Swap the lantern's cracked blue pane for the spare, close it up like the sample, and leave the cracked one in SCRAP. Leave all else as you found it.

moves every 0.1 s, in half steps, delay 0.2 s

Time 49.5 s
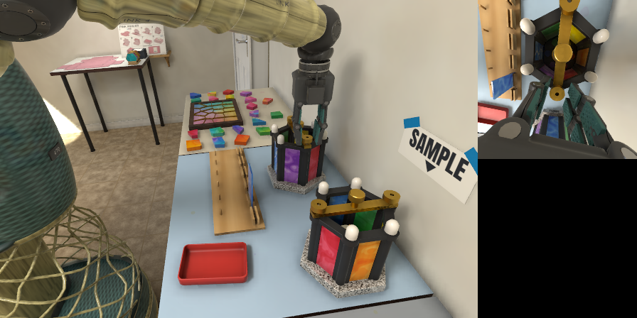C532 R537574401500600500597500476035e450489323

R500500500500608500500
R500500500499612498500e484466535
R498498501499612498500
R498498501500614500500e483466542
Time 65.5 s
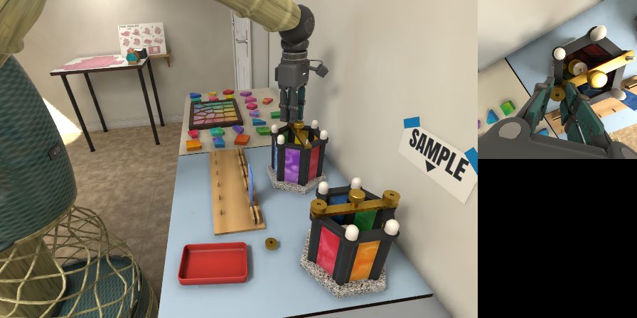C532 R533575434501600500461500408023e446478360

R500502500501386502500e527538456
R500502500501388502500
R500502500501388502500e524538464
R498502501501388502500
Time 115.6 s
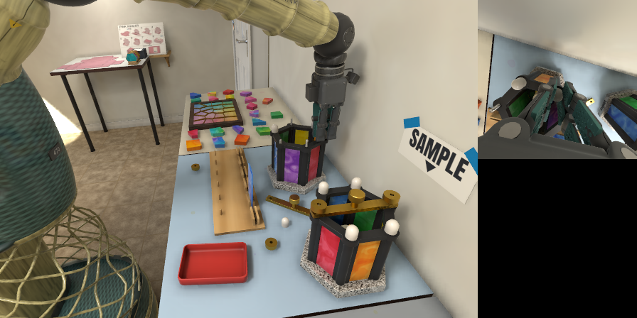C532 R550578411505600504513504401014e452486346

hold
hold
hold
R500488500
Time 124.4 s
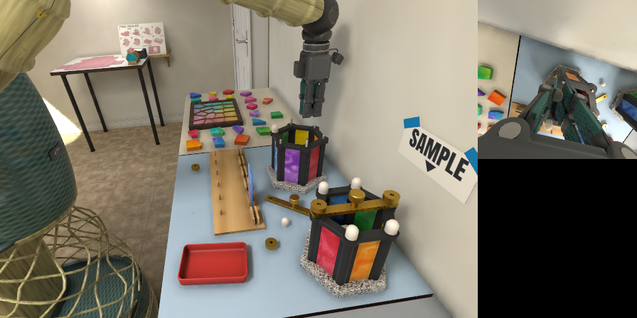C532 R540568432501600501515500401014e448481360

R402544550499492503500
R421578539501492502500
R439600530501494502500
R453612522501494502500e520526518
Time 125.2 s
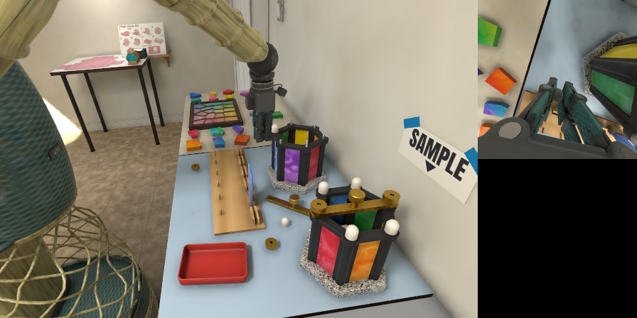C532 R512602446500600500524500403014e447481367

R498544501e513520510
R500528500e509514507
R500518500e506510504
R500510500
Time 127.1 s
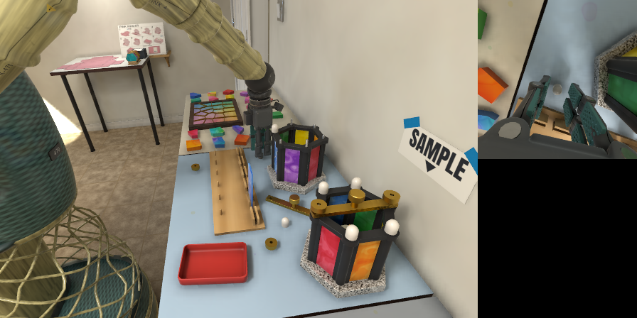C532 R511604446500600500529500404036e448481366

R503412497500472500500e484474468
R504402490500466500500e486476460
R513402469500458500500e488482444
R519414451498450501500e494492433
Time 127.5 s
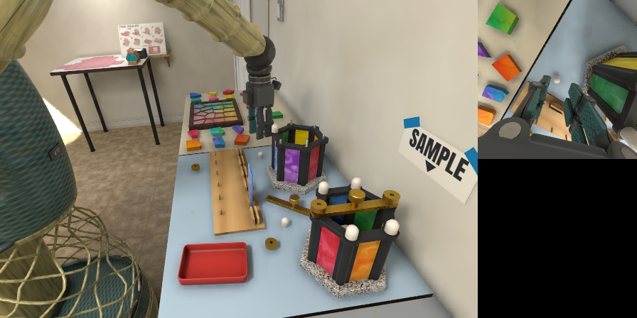C532 R511586446501600500548500412036e444476358

R525432440499448503500e499500431
R528450436501450502500e503506434
R524470444500454500500e504514442
R519484453500460500500
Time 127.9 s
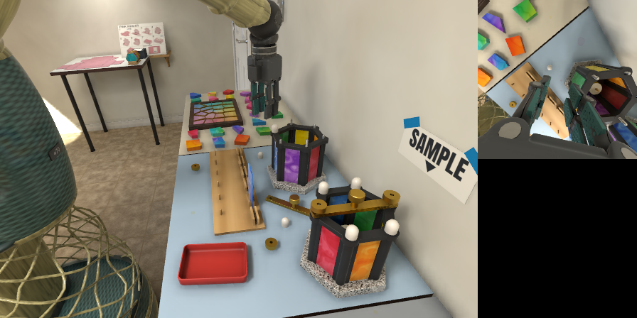C532 R515569434500600500577500436036e444475343

R514502466498470501500
R509516475498482501500
R504524488500490500500
R502522495500494500500
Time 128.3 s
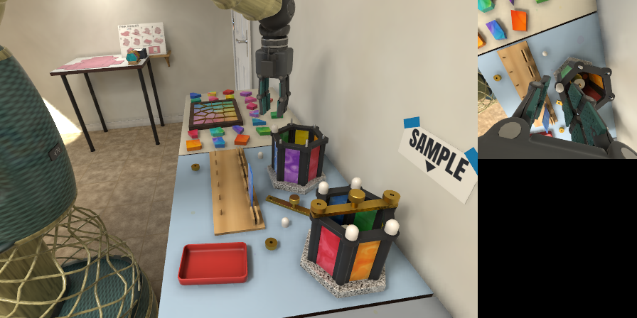C532 R519566425500600500591500458036e445478336

R500512500
hold
hold
hold
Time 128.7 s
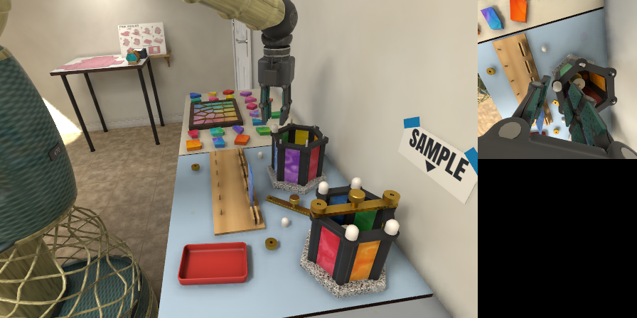C532 R520570424500600500592500462036e446479335

hold
R501516502
R501534502
R501542502e513516501
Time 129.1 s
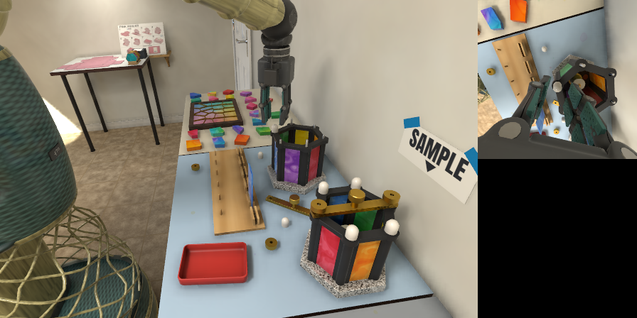C532 R520571424500600500592500462036e446480335

R499536503e513516499
R498522501
hold
hold
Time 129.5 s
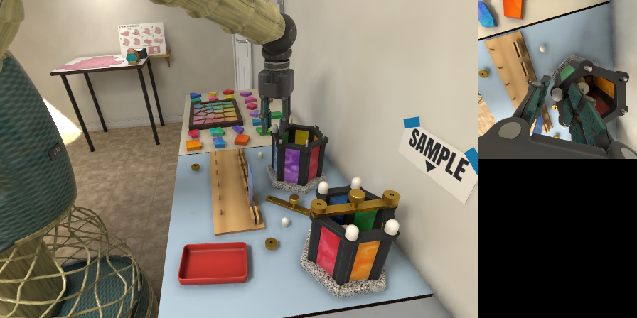C532 R520578424500600500592500462036e448483336

R500502500500500500471
hold
hold
hold
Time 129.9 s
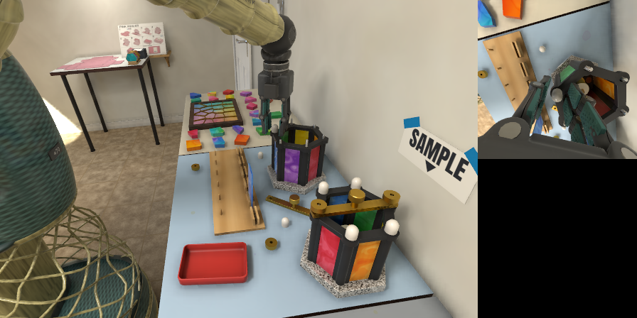C532 R520579424501600500592500461015e448482336

hold
hold
R500500500504500500500
R500500500509500501500
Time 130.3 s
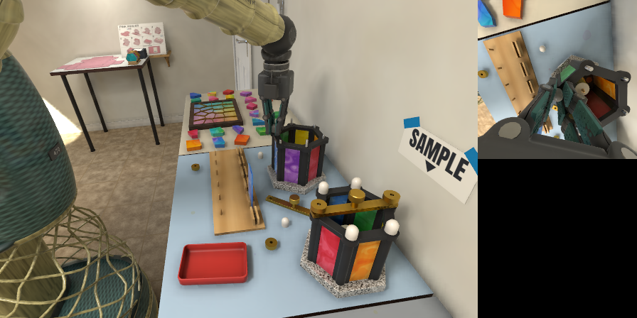C532 R520579424500600500592500461014e448483336

R500500500512500502500
R500500500509500501500
R501496502497500499500
R501494502487500499500
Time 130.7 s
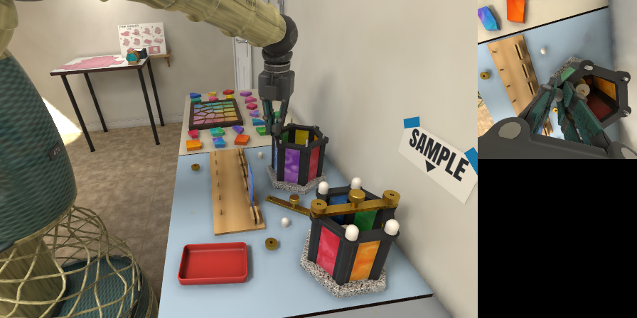C532 R520578424499600507592503462013e448484331

R500494504488500498500
hold
hold
R500498500500500500500
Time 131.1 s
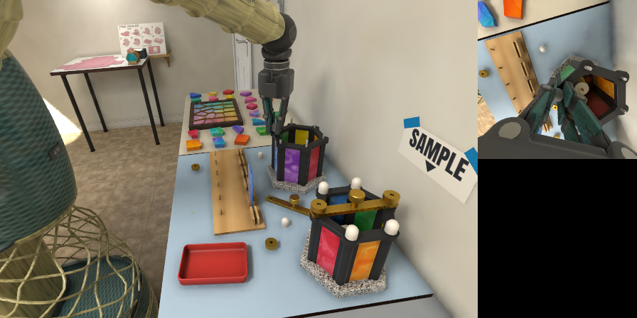C532 R520578424500600500592500462013e448482336

hold
R500494500
R500484500
R489476500
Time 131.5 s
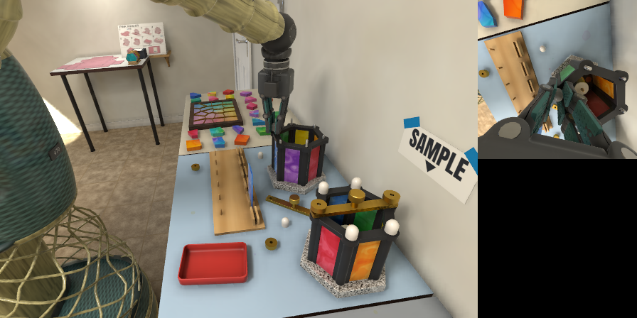C532 R520577424500600500592500462013e448482336

R471472497500498500500
R443484493e478478472
R418508491500496500500e474478463
R402532489500494500500e474478463
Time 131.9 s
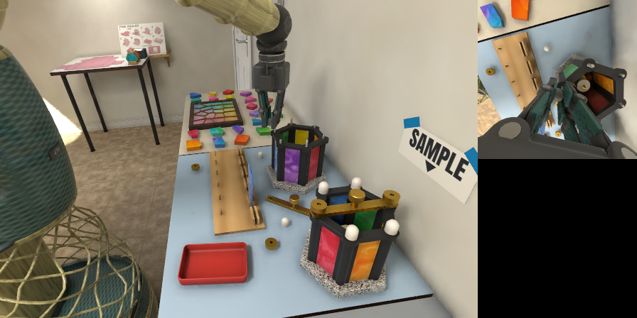C532 R513573423501600500593500462013e444478333

R398542489499494503500e476480469
R395548487499494503500e478482474
R395550487501494502500e480484478
R397552487501494502500e482486484
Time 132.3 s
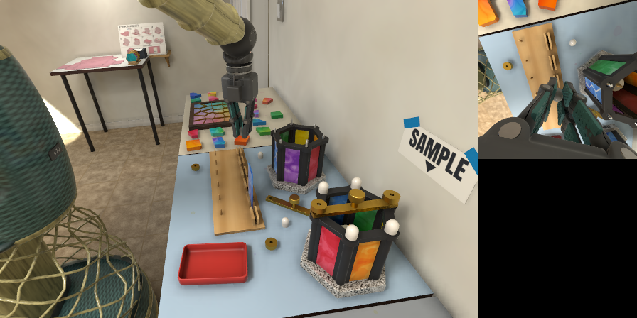C532 R489583421501600500594499467013e438473326

R400554488501494502500e485488491
R405562490499494503500e494492500
R416572490498496501500e503498512
R436574492500496500500
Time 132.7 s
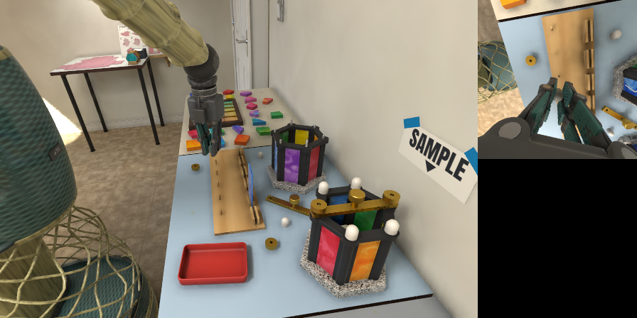C532 R468596418501600500596500471013e435470324

R459572495
R480560498
R494544500
R500528500
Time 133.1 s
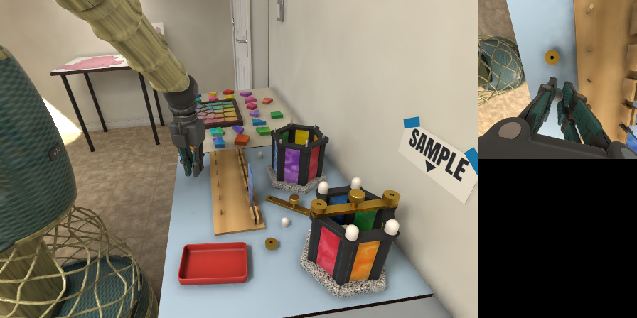C532 R460610417500600500596500473013e438471330

R500520500e513512505
R500512500
hold
hold
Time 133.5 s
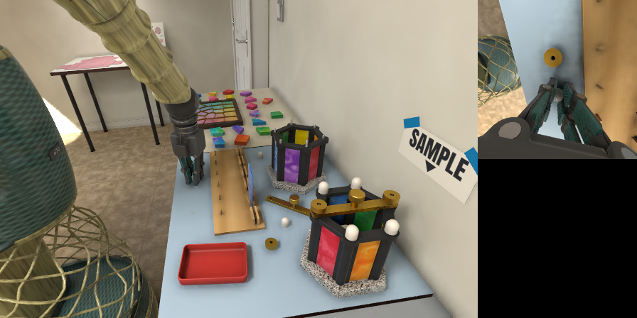C532 R460614417500600501596500473013e441474332

R500504500
R500506500
hold
hold
R500504500
R500500500498500501523
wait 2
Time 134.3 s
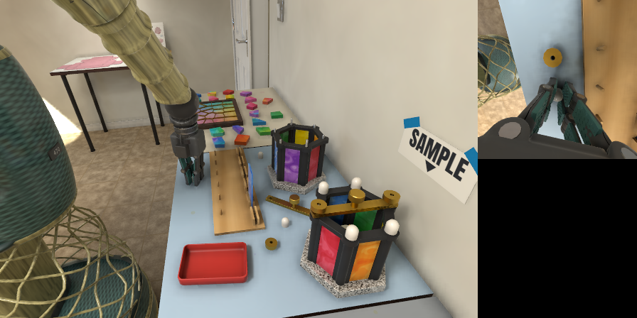C532 R460614417500600500596500473014e441474332

hold
hold
hold
R500482500500500500500
R501458502
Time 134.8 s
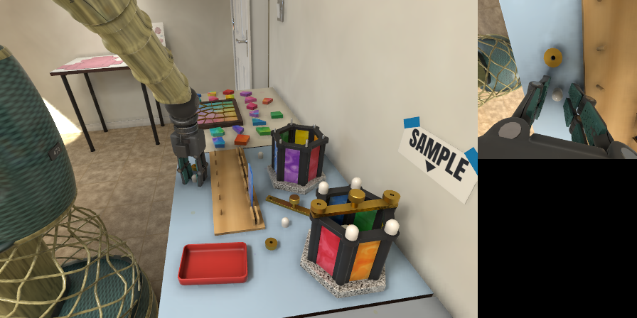C532 R460614417500600500596500473036e441474332

R504438500500498500500
R511428500500494500500e476484462
R524424501500494500500e479490459
R537426500500494500500e483496464
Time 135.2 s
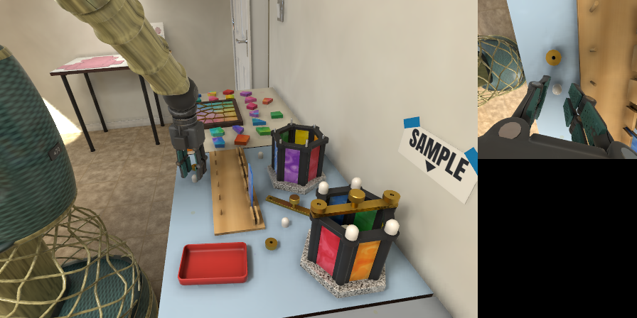C532 R460604417500600500597500474037e436470326

R559426501500488500500e493504468
R581426501500482500500e504514474
R600434500500480500500e515522483
R610444498498480501500e522528495
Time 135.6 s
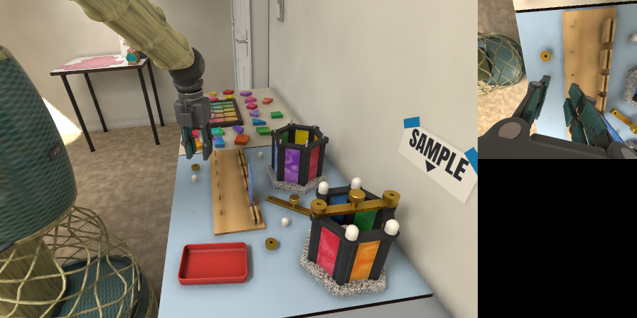C532 R471587417501600500598500482037e434470319

R615448500498480501500e526528506
R615450500500480500500e529528512
R607456501499480498500e528526516
R597464499499482498500e527526519
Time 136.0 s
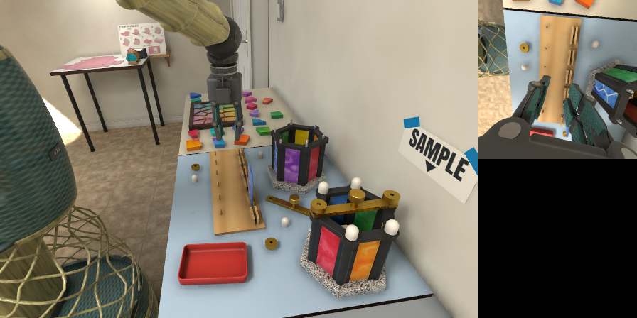C532 R494574416499600500600501497037e439477319

R578476500499484498500
R561488501501488497500
R550502501501492497500
R541512500
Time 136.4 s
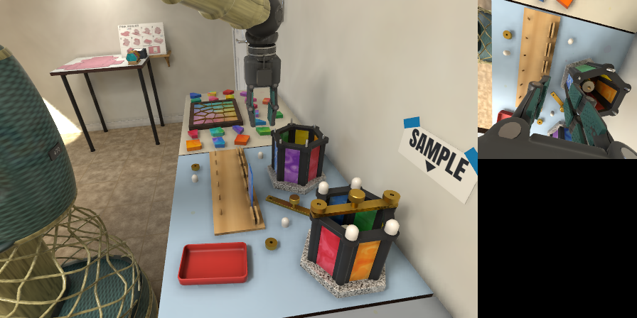C532 R513567416499600500600501510037e445482323

R524520501499498498500
R509520501
R500512500
hold
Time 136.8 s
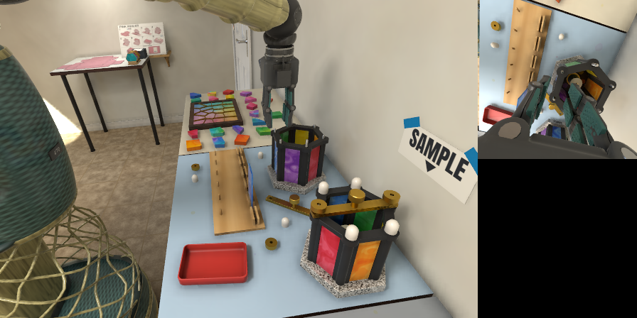C532 R521570416500600500599500512037e447484325

hold
R499500503
hold
hold
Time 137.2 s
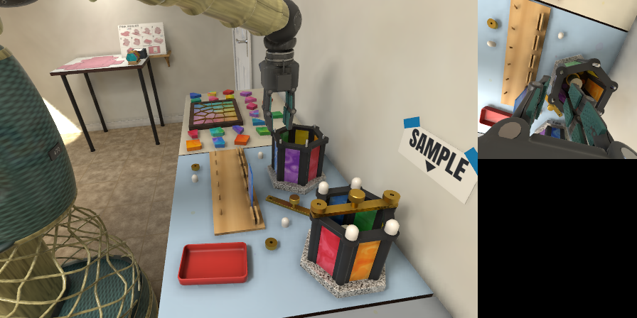C532 R521571416501600500599499512037e447485325

hold
R499520498e507514497
R501540497500498500500e514522496
R502548499
R502536499500500500500
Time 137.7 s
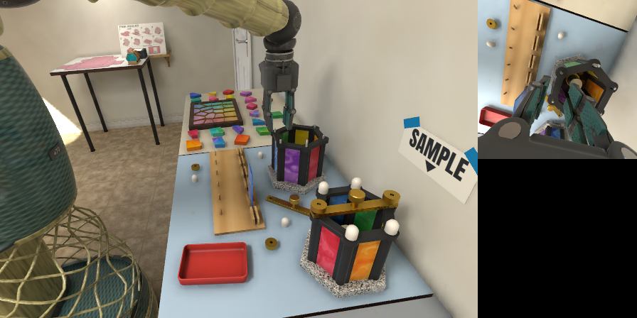C532 R521575416500600500599500513037e449487325

R498520501
hold
hold
R500500500500500500472
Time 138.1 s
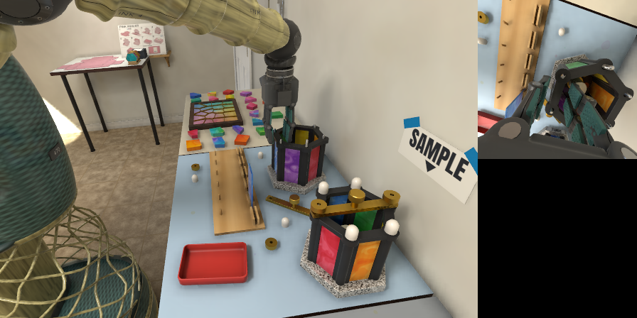C532 R521580416500600500599500513037e450489325

hold
hold
hold
hold
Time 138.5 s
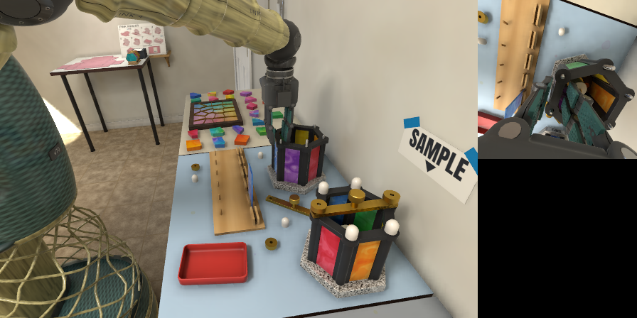C532 R521581416500600500599500513019e450489325

hold
R500488500
R500476500
R500460500
R500450504
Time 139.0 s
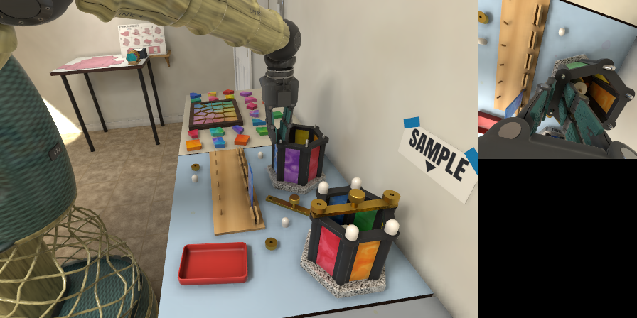C532 R521578416500600500599500513019e449488325

R500446515e493486509
R501448534
R503466568
R504484602
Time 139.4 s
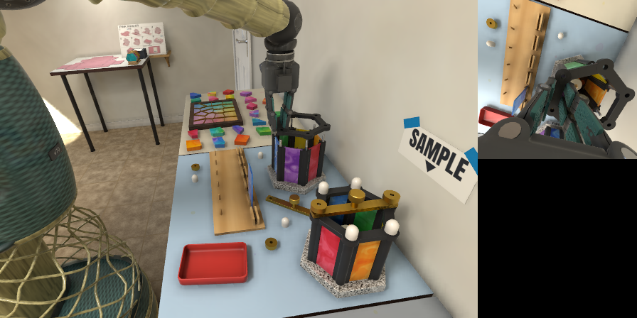C532 R521569418500600500599500513019e448484328

R503504620e523512601
R503516622e525524600
R503534611e525532596
R504554602
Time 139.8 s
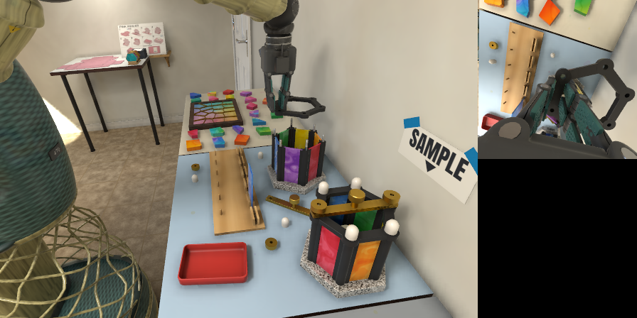C532 R522566440500600499599501513019e452487349

R502582582
R502604556
R501614528e526554526
R499616509e526556511
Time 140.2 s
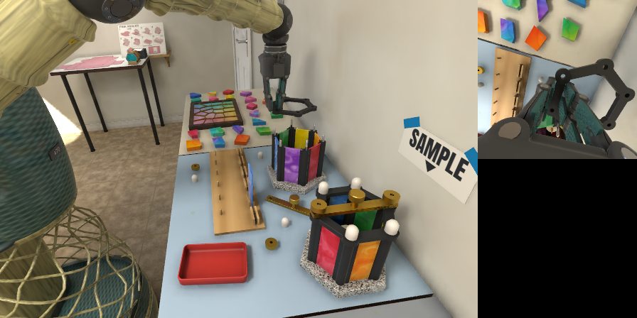C532 R523583461500600499599501513019e457496366

R500606500e522548506
R499588498e518540506
R499560498
R499542498
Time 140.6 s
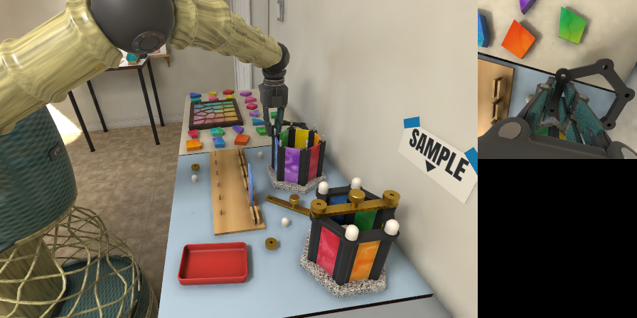C532 R523606463500600500599500513019e462507368

R501526497
R500518500
R498508501
hold
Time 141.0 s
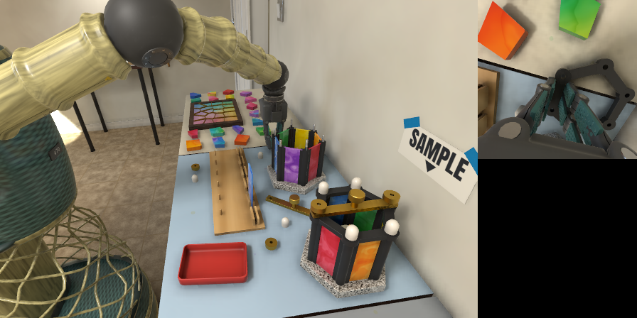C532 R523613462500600500599500513019e463510369

hold
R500504500
hold
R500502500
R500502500500500500517
R500500500
hold
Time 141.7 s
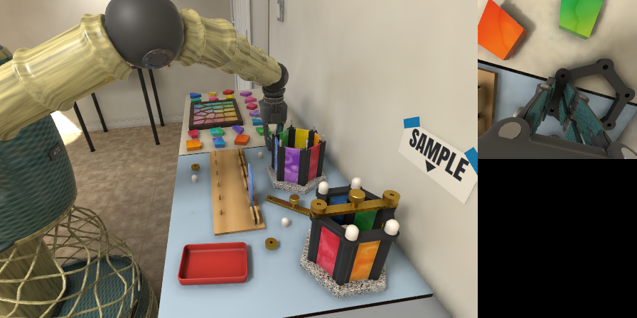C532 R523613462500600500599500513019e463510369

hold
hold
hold
R499480498497500499500
R500456496
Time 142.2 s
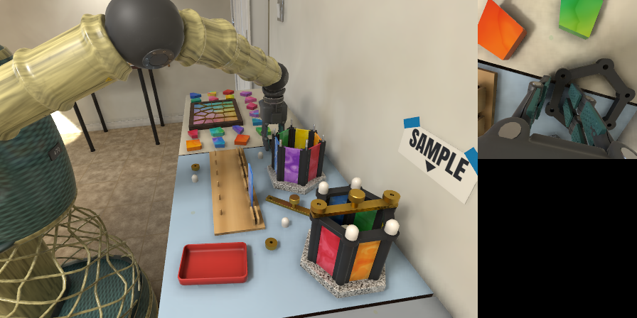C532 R523613462500600500599500513036e463510369

R500436489496500500500e488468492
R498428479491500499500e484462492
R500424468480500498500e475452508
R498420460468500496500e470448526
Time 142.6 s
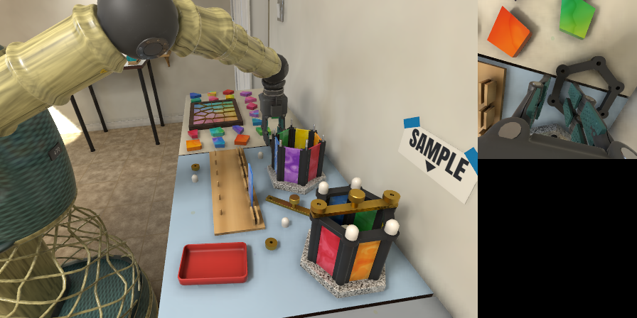C532 R523603461501600497599500513036e460503368

R496410450461500495500
R498402438459500495500
R500398422455500495500
R498404412452500494500e458442524
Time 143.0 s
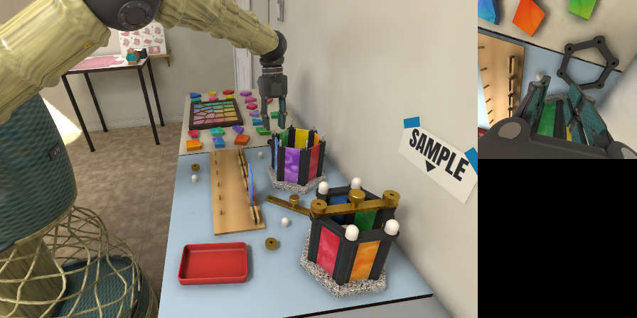C532 R522585451504597474599500513036e452490373

R496426406456500494500e466452506
R497450404464500496500e472460494
R497478415469500498500e481474497
R497494432472500496500e488486503
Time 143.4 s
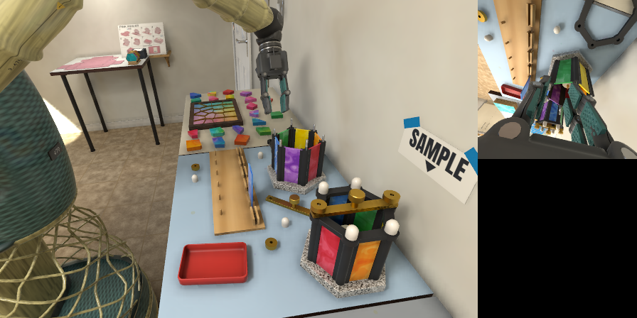C532 R521567432508584446599500513036e445479374

R499508446477500497500e494494502
R499514457484500498500
R498520470491500499500
R499522487496500500500
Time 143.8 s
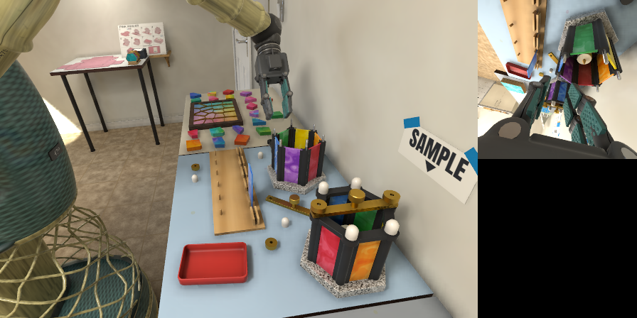C532 R521566418510573432599500514036e443476374

R501514497
R500504500
hold
hold
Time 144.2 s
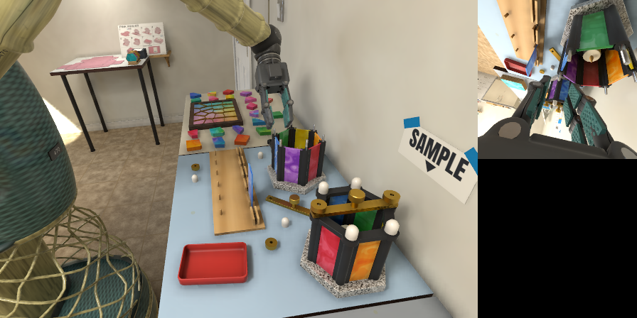C532 R521570415510571430599500513036e443477374

hold
R500520500500500500482
R498536501
R498540501
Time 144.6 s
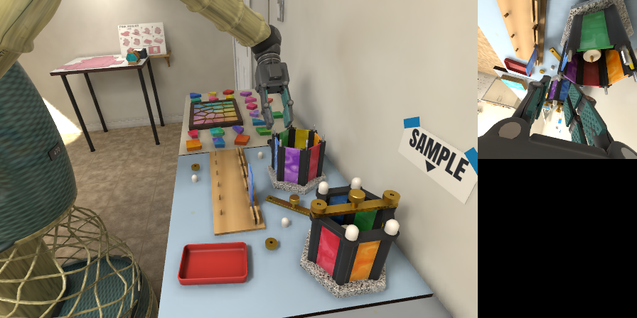C532 R521571415510571430599500513034e444478374

R498532501e512516502
R498528501e512516502
R500526500e510514502
R500516500
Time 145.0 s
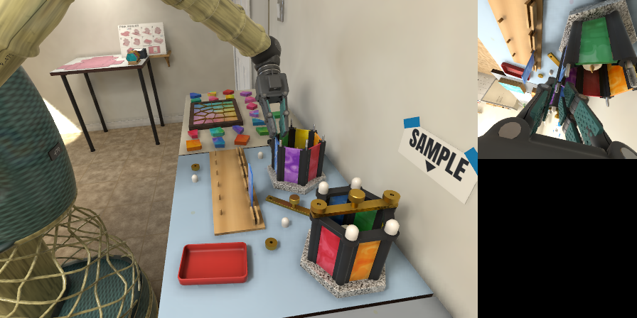C532 R521579415510571430599500513018e446481375

hold
hold
R498498501500500500482
hold
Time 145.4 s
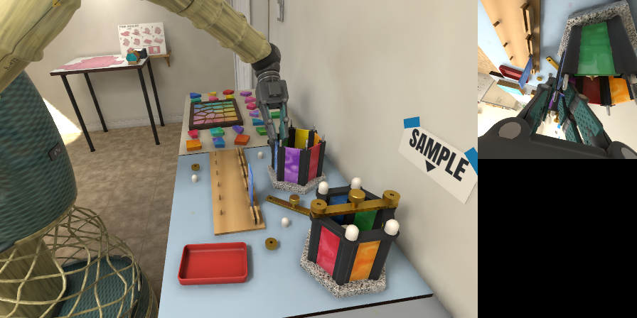C532 R521581415510571430599500513018e447482375

hold
hold
hold
hold
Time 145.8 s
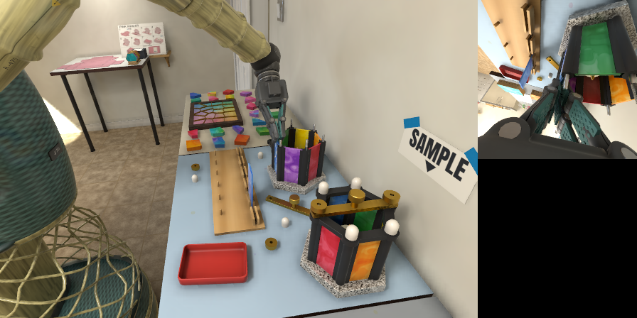C532 R521581415510571430599500514003e447482375

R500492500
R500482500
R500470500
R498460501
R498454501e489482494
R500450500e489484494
